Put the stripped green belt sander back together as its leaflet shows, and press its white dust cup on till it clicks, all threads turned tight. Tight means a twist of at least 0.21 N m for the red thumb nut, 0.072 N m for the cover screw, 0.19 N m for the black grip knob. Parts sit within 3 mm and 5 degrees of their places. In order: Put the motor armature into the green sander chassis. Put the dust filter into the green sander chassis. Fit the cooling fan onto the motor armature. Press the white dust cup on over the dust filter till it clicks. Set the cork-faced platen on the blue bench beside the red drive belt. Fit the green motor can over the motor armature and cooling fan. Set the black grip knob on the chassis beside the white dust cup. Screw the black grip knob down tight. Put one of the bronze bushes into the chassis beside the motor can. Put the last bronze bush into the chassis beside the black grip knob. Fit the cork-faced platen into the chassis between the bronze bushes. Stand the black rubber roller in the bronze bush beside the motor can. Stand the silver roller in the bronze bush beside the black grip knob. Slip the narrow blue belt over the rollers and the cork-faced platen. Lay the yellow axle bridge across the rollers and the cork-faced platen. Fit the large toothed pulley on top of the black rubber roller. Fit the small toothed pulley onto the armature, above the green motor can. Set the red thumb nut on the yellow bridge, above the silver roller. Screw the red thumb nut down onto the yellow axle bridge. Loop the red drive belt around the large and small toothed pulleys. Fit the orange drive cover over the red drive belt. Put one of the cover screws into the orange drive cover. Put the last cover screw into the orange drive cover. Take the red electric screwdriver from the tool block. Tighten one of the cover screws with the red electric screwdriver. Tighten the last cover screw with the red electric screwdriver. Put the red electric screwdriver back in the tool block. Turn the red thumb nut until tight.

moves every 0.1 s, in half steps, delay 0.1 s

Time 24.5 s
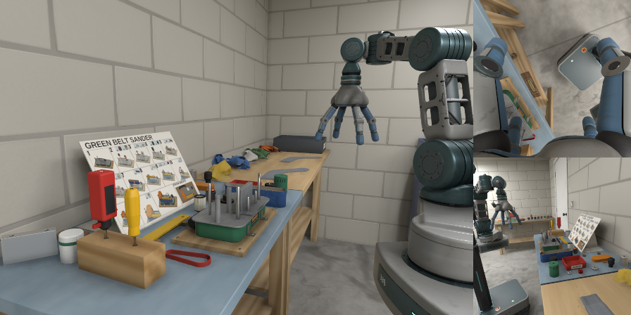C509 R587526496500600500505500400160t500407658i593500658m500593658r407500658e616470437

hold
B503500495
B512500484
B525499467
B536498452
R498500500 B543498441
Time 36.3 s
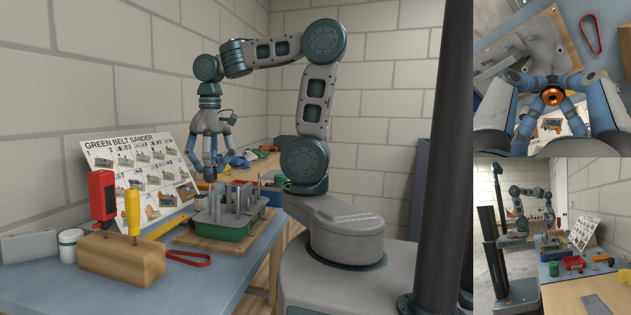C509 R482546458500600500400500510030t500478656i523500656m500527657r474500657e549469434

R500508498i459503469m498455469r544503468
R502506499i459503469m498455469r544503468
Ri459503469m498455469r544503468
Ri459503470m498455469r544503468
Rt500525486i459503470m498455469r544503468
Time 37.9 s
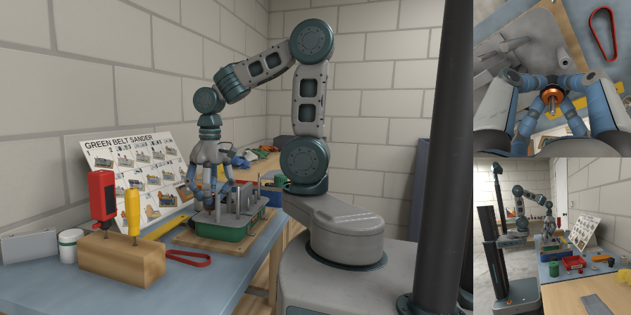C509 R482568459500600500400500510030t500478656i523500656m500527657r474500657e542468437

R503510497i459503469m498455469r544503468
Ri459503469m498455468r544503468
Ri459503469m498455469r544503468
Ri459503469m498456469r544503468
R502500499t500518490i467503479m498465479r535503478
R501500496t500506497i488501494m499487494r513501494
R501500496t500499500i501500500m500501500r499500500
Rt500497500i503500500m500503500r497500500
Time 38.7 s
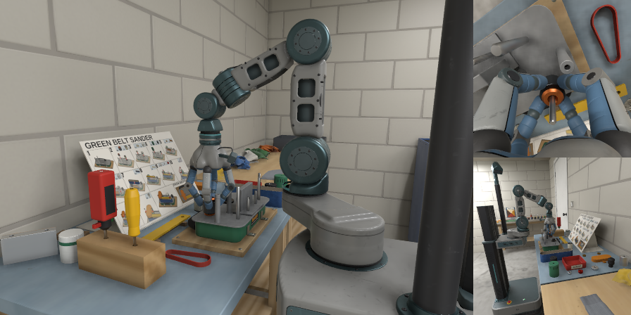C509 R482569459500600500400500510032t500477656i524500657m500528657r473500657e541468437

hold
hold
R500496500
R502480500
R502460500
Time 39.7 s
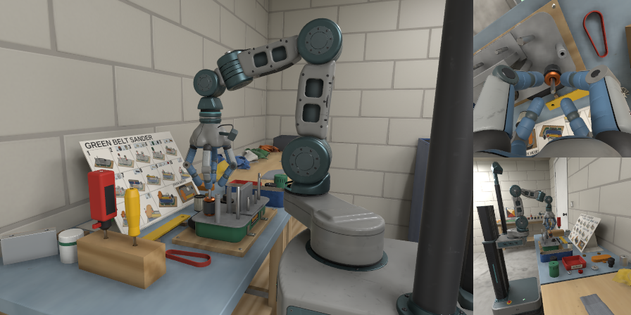C509 R481550461500600500400500510051t500465657i534500657m500535657r465500657e547468436

R480490582t500498500
R475512605i502500500
R472528615i501500500
R472536617
R472538617
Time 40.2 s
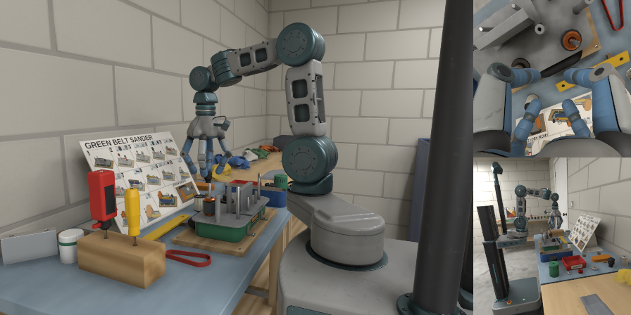C509 R476552484501600499400501509054t500464657i536500657m500536657r464500657e532470447

R472538615504502501500
R474538607
R479534589
R483532570
R489528547
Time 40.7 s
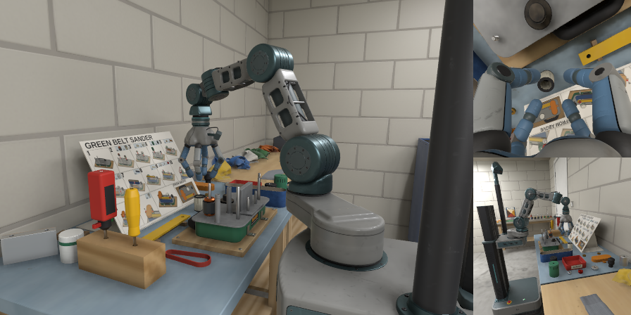C509 R469562512501600499401501510054t500463657i536500657m500536657r464500657e518479464

R492524527
R495514511
hold
hold
hold
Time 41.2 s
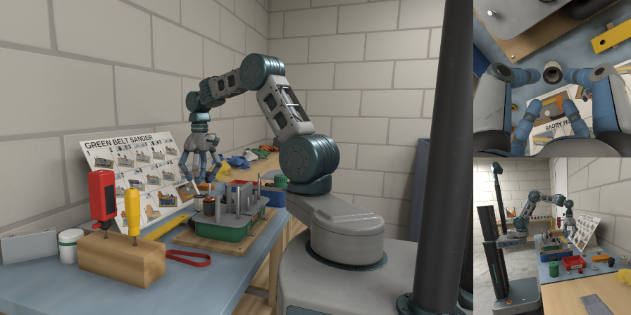C509 R468565516500600500401500510054t500463657i536500657m500536657r464500657e517481466

R499528498
R500556498
R500570500
R500566500
R500552498
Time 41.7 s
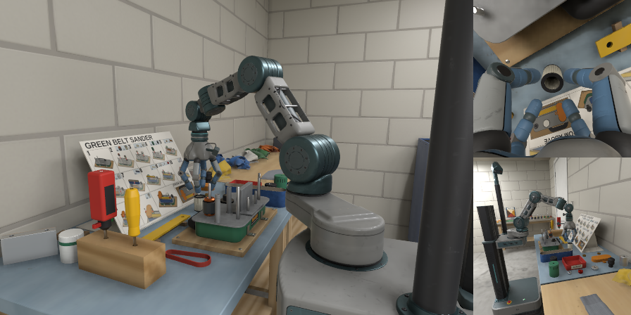C509 R468577516501600500401501510054t500463657i536500657m500536657r464500657e514484469

R500532500
R500516500
hold
hold
Rt500504500i495500500m500496500r505500500
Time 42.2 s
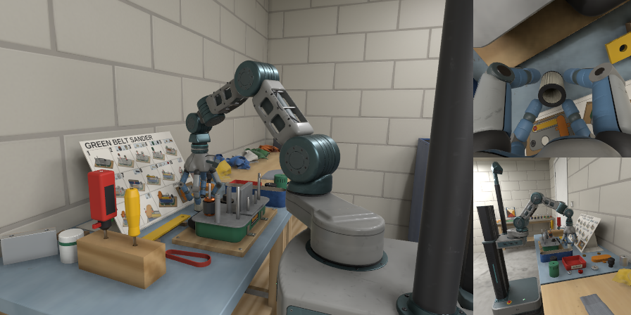C509 R468583516500600500401500510054t500463657i536500657m500536657r464500657e513485469

hold
Ri495500500m500496500
Rt500504500i495500500m500496500r505500500
Rt500504500i495500500m500496500r505500500
Rt500504500i495500500m500496500
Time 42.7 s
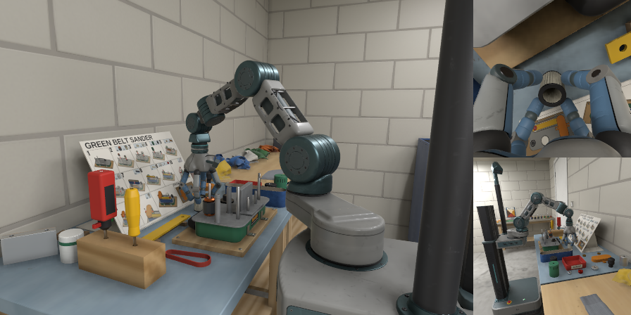C509 R468583516500600500401500510044t500469657i530500657m500532657r469500657e513485469

Rt500504500i498500500m500495500r501500500
Rt500504501i500500499m500501500r499500500
Rt500499500i497500499m500498499r503500499
Rt500504498i490500496m500491496r510500496
Rt500508495i483500493m500483493r517500493
Rt500511495i480500492m500480492r520500492
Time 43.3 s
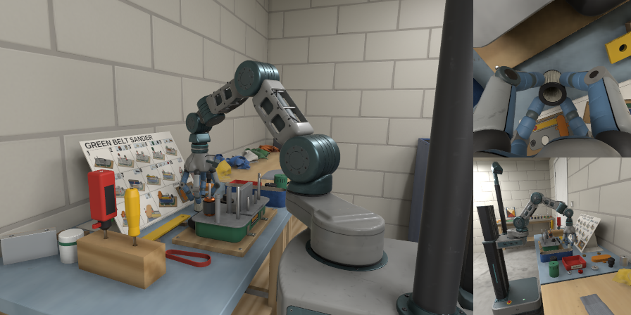C509 R468583516500600500401500510038t500472657i528500657m500530657r471500657e513485469

hold
hold
R500478500e513498499
R500454500e516490492
R504430499
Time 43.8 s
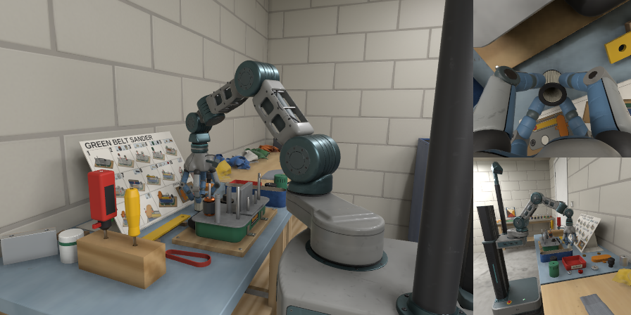C509 R468580516500600500401500510036t500473656i527500657m500529657r472500657e515484469

R503418495
R515426481
R533442467
R555456443498498500500
R570462424
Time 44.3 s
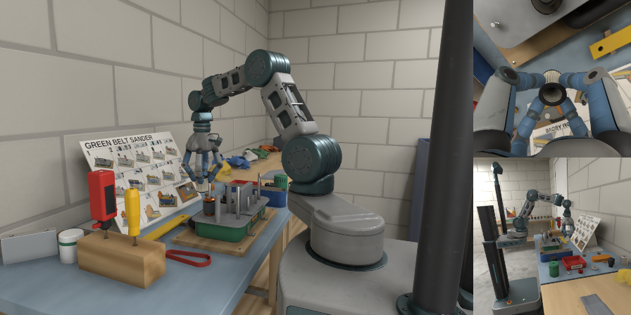C509 R475561509500600500400500510036t500473656i527500657m500529657r472500657e524476460

R575468419
R570474424
R556486437498498500500
R544498453
R527512472
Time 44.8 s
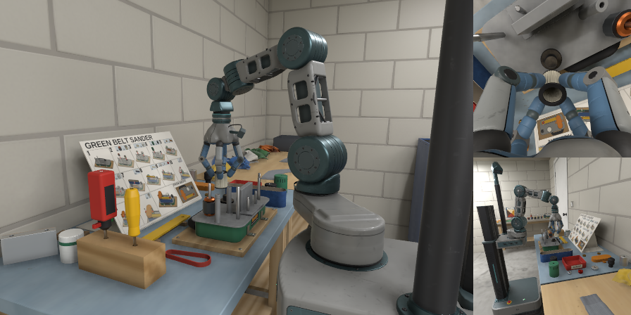C509 R491556491499600501400499509036t500473656i527500657m500529657r472500657e543469445

R514520485
R504516493
hold
R500500500
hold
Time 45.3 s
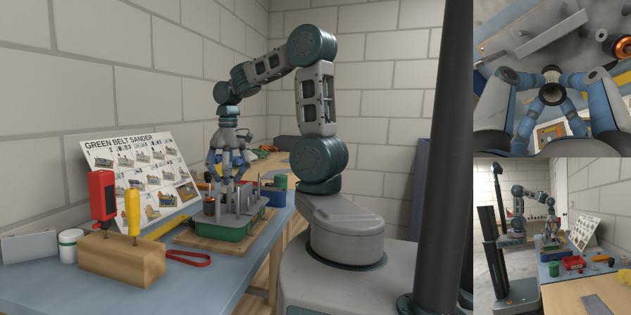C509 R493559489500600500400500509036t500473656i527500657m500529657r472500657e544469444

hold
hold
R500502500
R500506502
R499510504i482501492r519501492
R500512502
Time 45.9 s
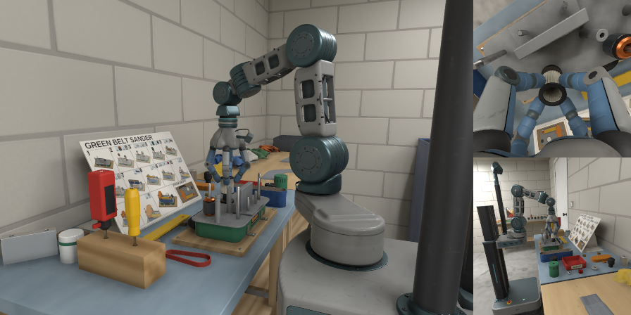C509 R493560489500600500400500509036t500473656i527500657m500529657r472500657e543469445

R500512500
R500510500i482501492r519501492
R500512500t500509497i482501492r519501492
R500512500i482501492r519501492
R500512500i482501492r519501492
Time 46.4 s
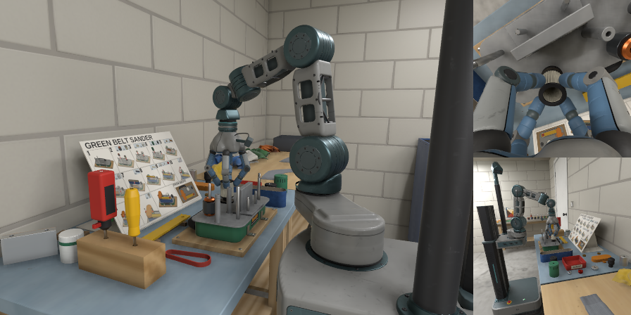C509 R493563489500600500400500509036t500473656i527500657m500529657r472500657e542469446

R500510500i482501492r519501492
R500508500i482501492r519501492
R500504500i482501492r519501492
Ri482502492r519502492
Ri482502492r519502492
